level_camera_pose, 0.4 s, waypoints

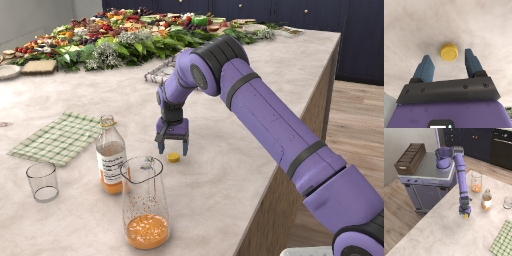R -76 751 1229, 0 100 0, -99 0 15, 67. Camera 792, -1 48 88, 100 2 0
R481688557500600500401500515067

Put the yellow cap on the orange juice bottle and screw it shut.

R481694557500600500401500515061
